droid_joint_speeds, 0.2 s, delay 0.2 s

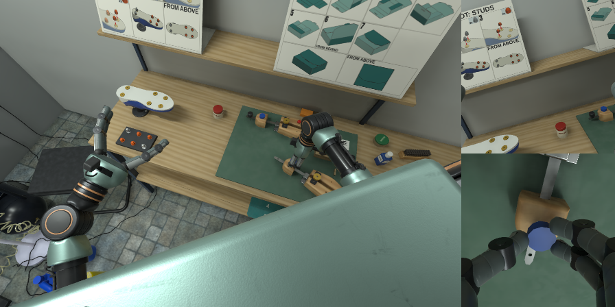R joints -5 25 90 27 -84 -142, 393 -384 90, 1 3 -100, -78 62 1, 17, tips 0 -17 144, 12 18 146, -12 19 147. L joints -21 8 124 92 -40 -5, 467 98 428, 71 -70 10, -65 -70 -31, 126, tips 0 75 145, 12 -74 147, -12 -74 147. Torso joints 920. Base. Camera 113 -22 863, 44 -15 -88, -33 -95 0

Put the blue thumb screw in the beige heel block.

[0.01, -0.01, -0.04, -0.01, 0.03, -0.02, 0.98, 0.000, 0.000, 0.000, 0.000, 0.000, 0.000, 0.000, 0.000, 0.000, 0.00, -0.01, 0.00, -0.01, 0.00, 0.00, 0.00, 0.000, 0.000, 0.000, 0.000, 0.000, 0.000, 0.000, 0.000, 0.000, 0.000, 0.000, 0.000, 0.00]
